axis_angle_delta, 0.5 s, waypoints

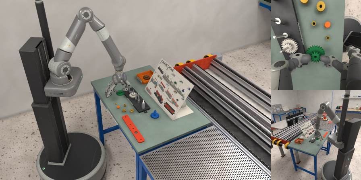R 439 157 79, 0 0 -100, -93 -37 0, 26, tips 0 -27 158, 30 104 172, 0 22 160, -30 102 173. Base. Camera 704 -1501 1352, -7 80 -60, 100 9 0

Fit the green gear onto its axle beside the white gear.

position: 9.0 -0.7 3.5; rotation: 0.00 0.00 1.00 20.2; gripper: 1.1; thumb: 0.0 0.7 -0.3; index: 0.0 -0.5 0.3; middle: 0.0 -1.0 -0.4; ring: 0.0 -0.4 0.3
base: 0.0 0.0 0.0
